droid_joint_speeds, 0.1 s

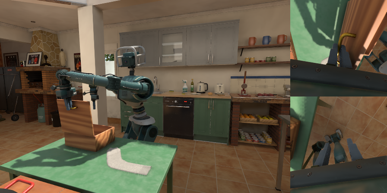R joints 121 71 -120 139 -84 83 -100, 298 -254 202, 0 0 -100, -25 -97 0, 43. L joints 101 25 -88 59 103 -103 -20, 564 173 298, -12 -7 -99, -83 -54 14, 8. Torso joints 419. Base. Camera 705 1305 498, -52 -84 -13, -85 53 -1

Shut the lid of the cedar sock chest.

[0.00, -0.02, 0.00, -0.01, 0.01, 0.00, 0.01, 0.61, 0.02, 0.24, 0.12, 0.90, 0.05, 0.10, 0.66, 0.96, 0.000, 0.000, 0.000, 0.00]
